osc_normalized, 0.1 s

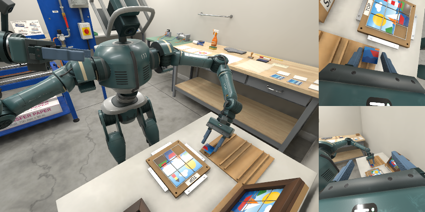R 358 -227 488, 31 94 -17, 94 -27 23, 110. L 499 191 43, 10 -61 -79, -98 -18 1, 54. Base. Camera 786 -275 603, -69 44 -57, 53 84 1

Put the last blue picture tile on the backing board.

[0.000, 0.000, 0.000, 0.000, 0.000, 0.000, -1.00, 0.004, 0.003, -0.011, 0.000, 0.000, 0.000, 0.01, 0.000, 0.000, 0.000]
